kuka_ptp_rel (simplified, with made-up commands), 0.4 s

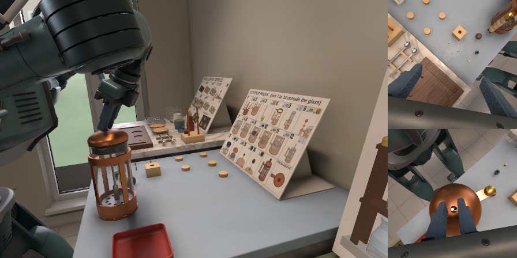R joints 107 33 -93 115 -46 79 -72, 280 -30 240, -44 26 -86, 49 87 2, 18. L joints 118 92 -83 120 -61 98 -23, 324 342 310, 21 -36 -91, -86 -50 0, 98. Torso joints 361. Base. Camera 326 -680 367, 26 93 -24, 96 -29 -6

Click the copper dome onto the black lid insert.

R: PTP_REL {A1 -0.93, A2 -0.04, A3 -0.61, A4 0.23, A5 -1.09, A6 -0.70, A7 -0.22}
R: GRIP(18.3)
L: PTP_REL {A1 -0.02, A2 -0.12, A3 -0.02, A4 -0.16, A5 -0.01, A6 0.02, A7 -0.02}
